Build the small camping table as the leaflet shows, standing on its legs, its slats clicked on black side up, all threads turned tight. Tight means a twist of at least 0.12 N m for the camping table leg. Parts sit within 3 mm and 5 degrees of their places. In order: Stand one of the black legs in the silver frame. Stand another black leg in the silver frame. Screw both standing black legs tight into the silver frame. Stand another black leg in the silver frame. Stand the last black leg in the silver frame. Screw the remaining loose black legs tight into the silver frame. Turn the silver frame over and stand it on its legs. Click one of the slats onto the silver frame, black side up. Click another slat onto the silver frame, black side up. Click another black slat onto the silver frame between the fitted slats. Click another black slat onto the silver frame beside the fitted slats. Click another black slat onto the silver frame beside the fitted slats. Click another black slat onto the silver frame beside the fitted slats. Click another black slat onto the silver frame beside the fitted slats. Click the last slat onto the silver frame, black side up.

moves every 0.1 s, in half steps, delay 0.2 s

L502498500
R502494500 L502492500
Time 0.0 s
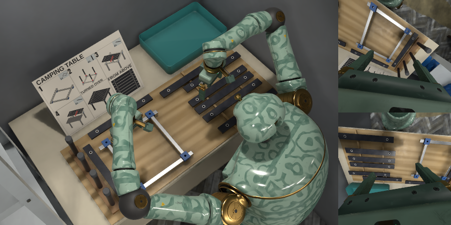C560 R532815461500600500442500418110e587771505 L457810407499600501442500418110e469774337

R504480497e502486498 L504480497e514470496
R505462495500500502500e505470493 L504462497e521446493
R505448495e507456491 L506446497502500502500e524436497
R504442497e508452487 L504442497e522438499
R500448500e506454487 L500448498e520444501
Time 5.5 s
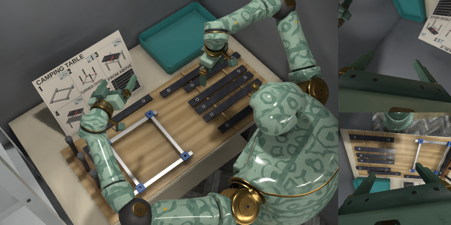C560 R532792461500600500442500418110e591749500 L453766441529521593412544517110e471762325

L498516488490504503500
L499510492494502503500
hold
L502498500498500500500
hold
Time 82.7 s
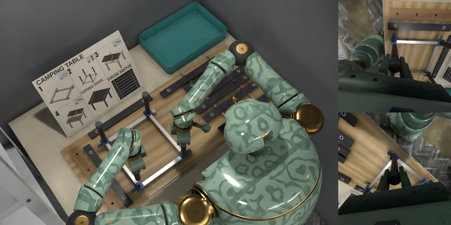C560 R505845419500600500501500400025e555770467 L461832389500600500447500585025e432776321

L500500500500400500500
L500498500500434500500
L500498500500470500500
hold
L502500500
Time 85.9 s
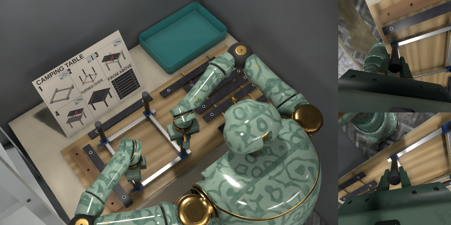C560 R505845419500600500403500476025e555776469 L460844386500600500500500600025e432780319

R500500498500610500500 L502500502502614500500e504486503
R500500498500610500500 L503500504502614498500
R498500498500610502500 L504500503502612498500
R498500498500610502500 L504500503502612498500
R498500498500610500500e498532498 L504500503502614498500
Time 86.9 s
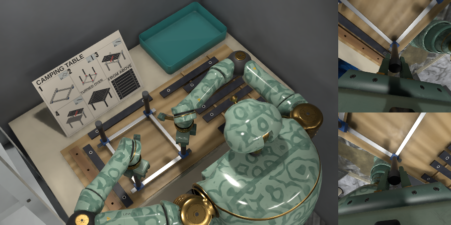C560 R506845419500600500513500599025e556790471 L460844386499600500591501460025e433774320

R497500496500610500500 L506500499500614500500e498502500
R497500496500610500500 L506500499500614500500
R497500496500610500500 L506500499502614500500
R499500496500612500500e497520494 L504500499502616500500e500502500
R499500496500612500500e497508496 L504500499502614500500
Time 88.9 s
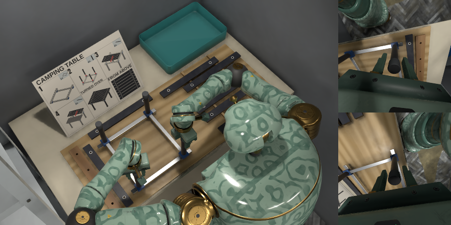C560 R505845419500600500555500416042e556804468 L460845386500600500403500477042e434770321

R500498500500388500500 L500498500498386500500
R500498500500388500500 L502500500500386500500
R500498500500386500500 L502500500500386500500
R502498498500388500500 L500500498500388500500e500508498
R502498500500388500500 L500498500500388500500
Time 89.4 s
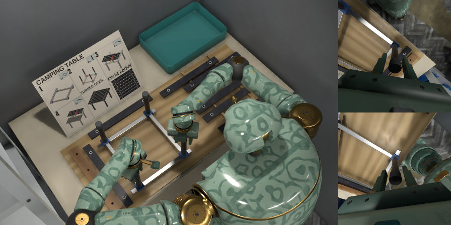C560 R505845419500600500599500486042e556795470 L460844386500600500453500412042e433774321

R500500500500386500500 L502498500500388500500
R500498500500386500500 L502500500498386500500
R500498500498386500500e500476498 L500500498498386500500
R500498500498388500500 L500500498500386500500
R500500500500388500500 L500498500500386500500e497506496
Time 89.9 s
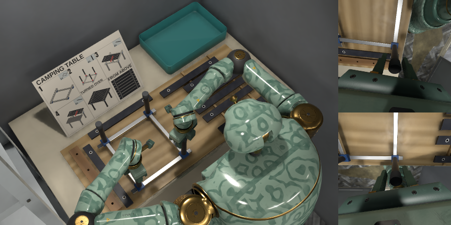C560 R505845419500600501553499585042e556786470 L460845386500600500561500421042e432777320

R502500498500386500500 L500498500500388500500
R502498500500386500500 L500500500500386500500
R500498500500388500500 L502500498500386500500
R500500500500388500500 L502498500498386500500
R500498500500386500500 L500498500498388500500e498504500
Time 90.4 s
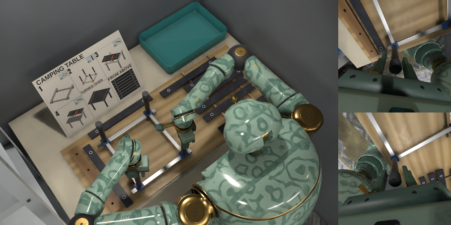C560 R505845419500600500454500589042e556779470 L460845386500600500599500513042e432780319

R500498500500386500500 L500500500500386500500
R502498500500388500500 L502500500500388502500
R502498500500386500500 L502500498498386500500
R500500498500386498500 L500500498498386500500
R500500498500388498500 L500498500500388500500e500508498
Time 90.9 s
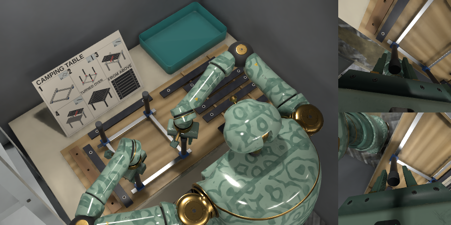C560 R505845419500600500400500505042e555773468 L460845386500600500538500592042e432782319

R500500500500394500500 L500498500500394500500
R502498500500432500500 L502500500500432500500
hold
hold
R500500500500500500476 L500498500500500500476
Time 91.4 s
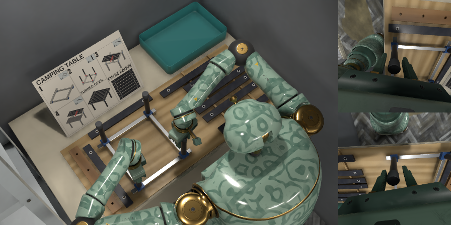C560 R505845419500600500435500424042e555768466 L460845386500600500450500587042e432785319

hold
hold
hold
hold
hold
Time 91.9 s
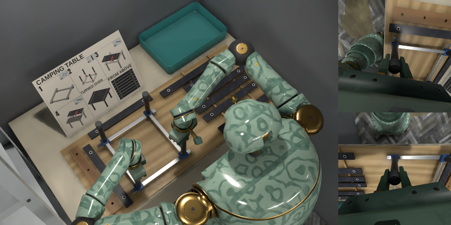C560 R505845419500600500436500423026e555768466 L460845386500600500448500586025e432785319

R500500498500546502490 L502498500500546500490
R500500498500592502500e501516506 L502498500500592500500
R500500498500608502500 L502498500500610500500
R500500498500612502500 L502498500502612500500e503484504
R500500498500612502500 L502498500502612500500
R498500498500612502500e501526508 L502498502502612500500
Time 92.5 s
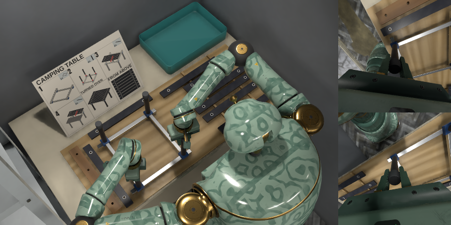C560 R505845419500600500403500474025e555771467 L460845386500600500509500600025e432784319

R498500498500612502500 L502498502502612500500
R498500498500612502500 L502498502502610500500
R498500498500612502500 L502498502502610500500e500486498
R496500499500612502500 L504498501502612498500
R496500499500612502500 L504498501502612498500
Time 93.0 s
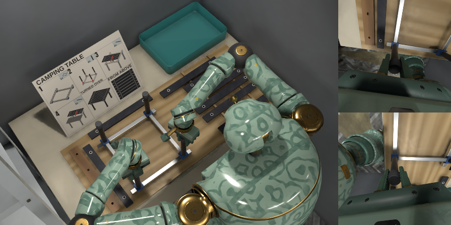C560 R506845419500600500421500561025e556776469 L460845386499600499584501554025e432781320

R496500499502612502500 L504498501502612498500
R496500499502612502500 L504500501502612498500e500490500
R496500499502612502500e498532500 L504500499502612498500
R496500499502612500500 L504500499502612498500
R498500498500612500500 L504500499500612498500
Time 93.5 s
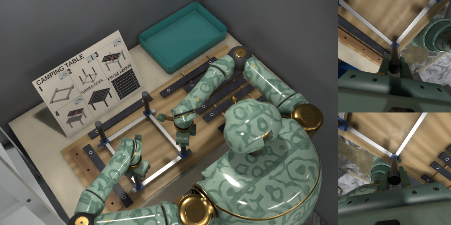C560 R505845419500600500521500598025e556782470 L460845386499600500585501448025e432778320

R498500498500612500500 L504500499500612498500e503484506
R500500498500612500500 L504498499500612498500
R500500500500612500500 L504500499500612500500
R500500500500612500500 L502500500500610500500
R500500498500612500500 L502500500500610500500
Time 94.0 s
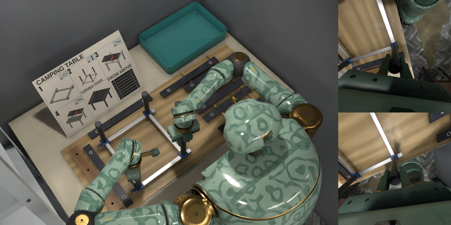C560 R505845419500600500594500534025e556791471 L460845386499600500500500400025e433775320

R500500498500610500500 L502500500502610500500e504484503
R502500498500610500500 L502500500502612500500
R502500498500602500500 L502500500502604500500
R502500498500564500500 L502500500502566500500
R502500498498524500500
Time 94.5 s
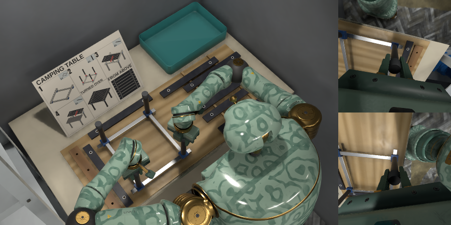C560 R505845419500600501578501437025e556799470 L460845386499600500415499448025e433772321

hold
hold
R502500498500500500517 L502498500502500498517
hold
hold
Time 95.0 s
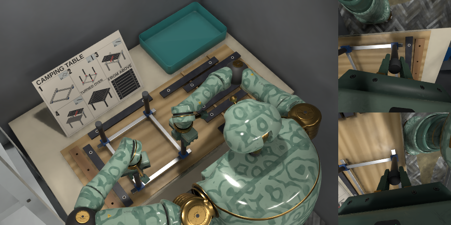C560 R505845419500600501565500424025e556802469 L460845386499600500406499465025e434771321

hold
R500500500498474500500 L500500500500474500500
R500498500498430500500e502488502 L500500500498430500500
R500498500500400500500 L500500500498398500500
R500500500500388500500 L500500500500388500500
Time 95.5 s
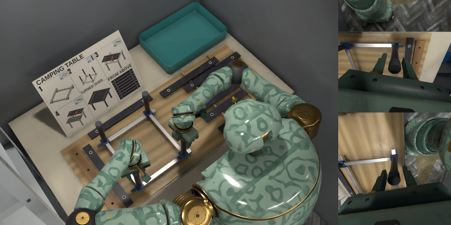C560 R505845419500600500574500433042e556801469 L460845386500600500412500453042e433771321

R500500500500386500500 L500500500500388500500
R500498500500386500500 L500498500500388500500
R502498500500386500500 L502498500498386500500
R502498500500388500500 L502500500498386500500e498506500
R500498500498388500500 L500500500500386500500
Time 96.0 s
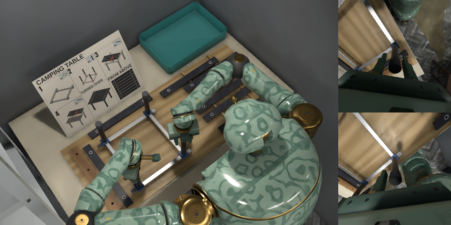C560 R505845419500600501596500529042e556793470 L460845386500600500495500400042e433775320

R500500500498388500500 L500498500500386500500
R500498498500386500500 L500498498500386500500
R500498498500386500500 L500500500500388500500
R500498500500388500500 L500500500498388500500
R500500500500386500500e502480500 L502500500498386500500e500504502
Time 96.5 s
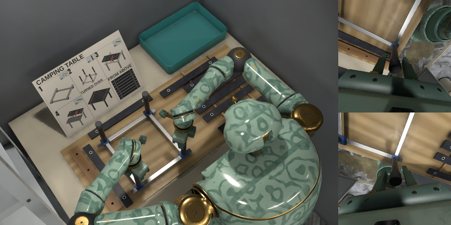C560 R505845419500600500523500597042e556784470 L460845386500600500584500446042e432778320

R502500500500386500500 L502500500500388502500
R502500500500386500500 L500498500500386502500
R500498500500388500500 L500498500500386500500
R500498498500388500500 L500500500500388500500
R500498500500386500500 L500500500498388500500
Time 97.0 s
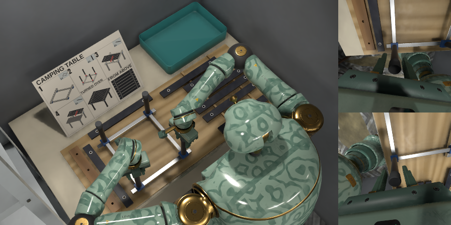C560 R505845419500600500427499568042e555777469 L460845386500600500589500546042e432780320

R502498500500386498500 L500498500500386500500e500504500
R502498500500388498500 L502498500500386500500
R500500500500388500500 L502500500500386500500
R500500498500388500500 L500500500500388500500
R500498500500386500500 L500500500500386500500
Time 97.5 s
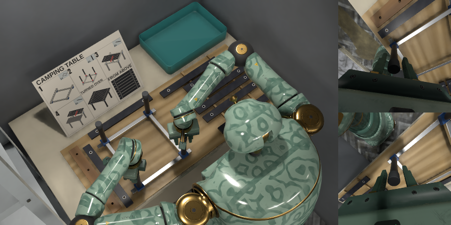C560 R505845419500600500404500472042e555771467 L460845387500600500505500600042e432783320

R502498500500410500500 L500498498500410500500
R502500500500456500500 L502498500500456500500
L502500500
hold
R500498500500500500476 L500500500500500500476
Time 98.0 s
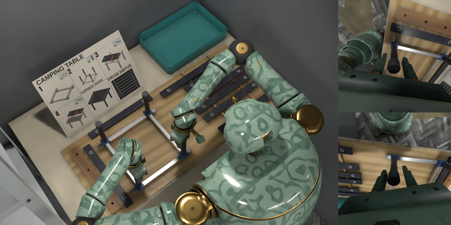C560 R505845419500600500447500415042e555768466 L460845387500600500438499579042e432786319

hold
hold
hold
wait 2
R500500498500546500490e499512504 L500498498500546500490e503488504
R500500498500592500500 L500498500500592500500
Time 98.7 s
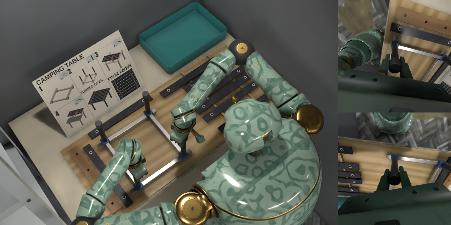C560 R505845419500600500447500415025e555768466 L460845387500600500438500579025e432786320

R502500500500610500500 L502498500500610500500
R502500500500610500500 L502498500500610500500
R500500500500610500500 L502498500500610500500
R500500500500610500500 L502498502500610500500e501484504
R500500500500610502500e501522506 L502498502500612500500
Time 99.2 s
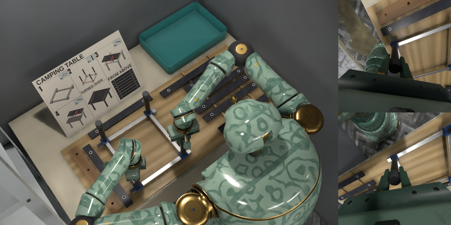C560 R505845419500600500404500473025e555771467 L460845386500600500506500600025e432783320

R500500500500610502500 L503498504502612500500
R500500498500610502500 L502498502502610498500
R500500498500610502500 L504498501502610500500
R498500498500610502500 L504498503502612500500
R498500498500610502500 L504498503502612498500e501486506
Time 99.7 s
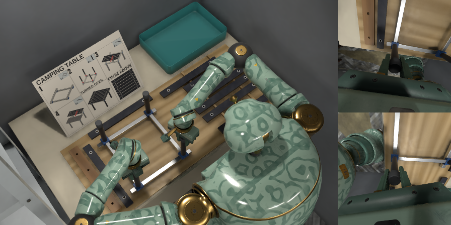C560 R505845419500600500426500567025e556776469 L460845386499600500588501547025e432781320

R498500498500610502500 L504498503502610498500
R498500498500610502500e498532502 L506498503502610498500
R498500498502610502500 L506498503500612498500
R498500498500610502500 L506498501500612498500
R497500496500610500500 L506498501500612500500e501486504
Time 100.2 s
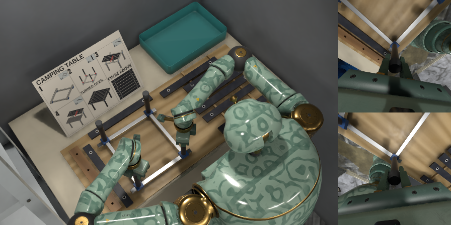C560 R506845419500600500518500598025e556783470 L460845386499600500587501450025e432778320

R497500496500610500500 L506498501500612500500
R497500496500610500500e496536497 L504498501500610500500
R497500496500610500500 L504498499502610500500e505484505
R498500498500610500500 L504498499502612498500
R498500498500610500500 L504498499502612500500
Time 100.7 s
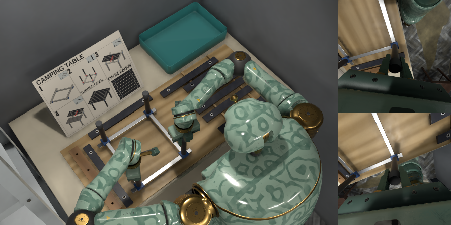C560 R506845419500600500593500536025e556791471 L460845387499600500503500400025e433775321

R498500498500610500500 L504498499502610500500
R499500496500604500500 L504498499502604500500
R499500496500566500500 L502498500502566498500
R500500498
R500500498500504500500
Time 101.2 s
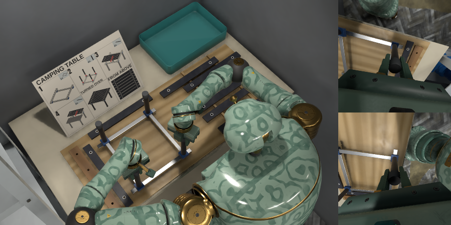C560 R505845419500600500586500448025e556799470 L460845387499600500423499437025e433772322

hold
hold
R500500498500498500517 L504498499502500500517
hold
hold
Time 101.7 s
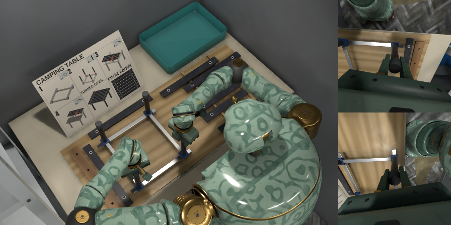C560 R505845419500600500573500432025e556800469 L460845387499600500412499453025e433772322

L500500500500500498500
R502500500500492500500 L500500500500492498500
R500500500500454500500 L500498500500454500500
R500498500500412500500 L502498500500412500500
R500498500500392500500 L502500498500390500500e500504498
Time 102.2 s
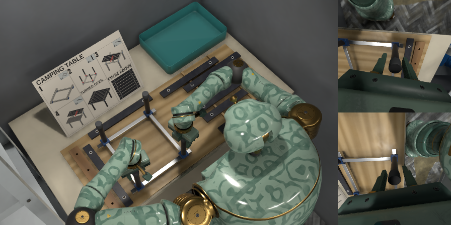C560 R505846419500600500575500434042e556800469 L460845387500600500413500451042e433772322

R502498500500388500500 L500500498498388500500
R502498500500388500500e500472502 L500500500498388500500
R500498500500386500500 L500500500500386500500
R500500500500386500500 L500498500500386500500
R500498498500388500500 L502498498500386500500
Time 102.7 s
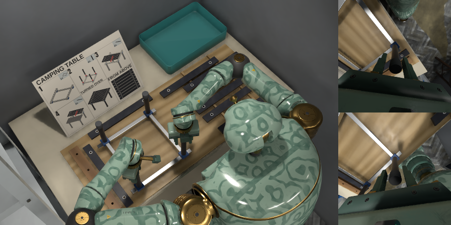C560 R505845419500600500598500521042e556792470 L460845387500600499487499401042e433774322

R500498500500388500500 L502500500500386500500
R500498500500386500500 L500500500500388500500
R502498500500386500500 L500500500500388500500
R502500500500388500500 L500498498500386500500e500506498
R500500500500388498500 L502498498500386500500
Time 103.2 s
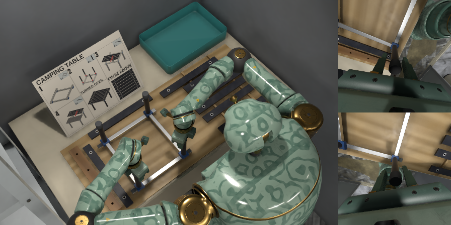C560 R505846419500600501531499595042e555783470 L460845387500600500579500439042e432778321

R500498500500386498500 L502498500498388500500
R500498500500386500500 L500500500498386500500
R502500500498386500500e502484498 L500500500500386500500
R502498500500388500500 L500500500500388500500
R500498500500388500500 L500498500498388500500
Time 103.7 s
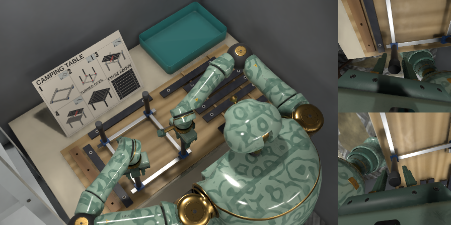C560 R505846419500600501433499574042e555776469 L460845387500600500592500538042e432781320

R500498498500386498500 L500500500498386500500e498504498
R500500498500386498500 L502500498500386500500
R500500500500386500500 L502498498500386502500
R502498500500386500500 L502498498498386500500
R502498500500388500500 L500500500500388500500
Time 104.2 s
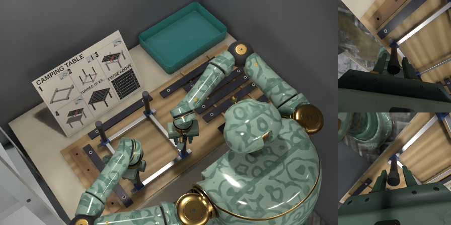C560 R505846419500600500401500490042e555771467 L460845387500600500524500597042e432783320

R500500500500394500500 L500500500500394500500
R500500498500434500500 L500500500500434500500
R502498500500476500500 L502498500498476500500
L502498500
R500500500500500500476 L500500500500500500476
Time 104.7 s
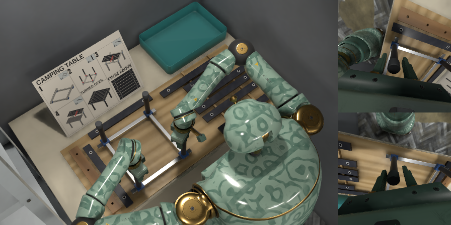C560 R505846419500600500456500410042e555767466 L460845387500600500430500572042e432786319

L500500500
hold
hold
hold
R500500500500500500490 L500500500502500500490
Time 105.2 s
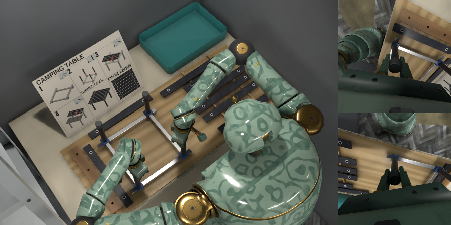C560 R505845419500600500458500409025e555767466 L460845387500600500429500570025e432786320

hold
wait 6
R500500500500546500500 L500500500500546500500e500488500
R500500500500590500500e499516504 L500500500500590500500
R500500500500608500500 L500500500502608500500
R500500498500610500500 L500500502502610500500
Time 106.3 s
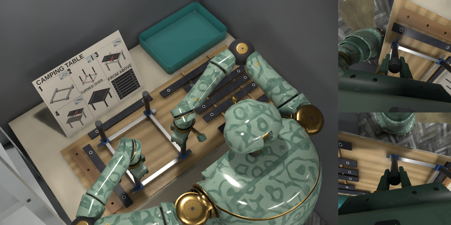C560 R505846419500600500447500415025e555768466 L460845387500600500438500579025e432785320

R500500498500612500500 L500500502502612500500
R500500498500610500500 L500500502502610500500e502486502
R500500498500610500500e501520506 L501500504502610498500
R500500498500610500500 L501500504502612498500
R500500498500610502500 L502500502502612498500
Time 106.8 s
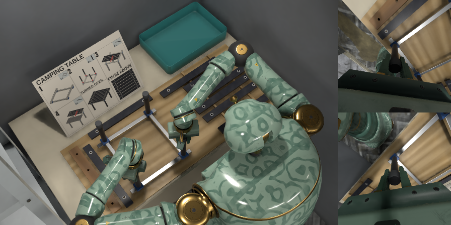C560 R505846419500600500400500500025e555772468 L460845386499600499533501594025e432783320

R500500498500610502500 L503500504502612500500e500488502
R500500498500612502500 L504500503502612498500
R498500498500610502500 L504500503502610498500
R498500498500610502500 L504500503502610498500
R498500498500610502500 L504500503502610498500e501486504
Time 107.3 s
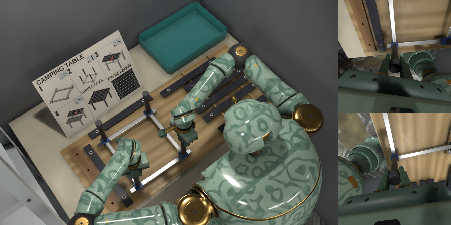C560 R505846419500600500448500585025e556777469 L459845386499600499598501521025e432780320

R498500498500612502500e501534504 L506500503502612498500
R498500500500610502500 L506500503500612498500
R498500498500610500500 L506500501500612498500
R498500498500610500500e498514498 L506500501500610498500e503486504
R498500498500610500500e498532498 L506500501500612498500
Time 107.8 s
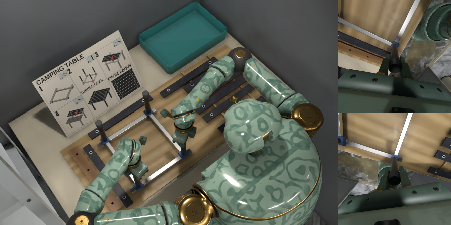C560 R505846419500600500545500589025e556785471 L459845387499600500569501428025e432777320

R498500498500610500500 L506500499500610500500
R497500496500610500500 L504500499500610500500
R499500496500610500500 L504500499502612500500
R499500496500610500500 L504502499502612500500e502486502
R499500496500602500500 L504502499502602500500
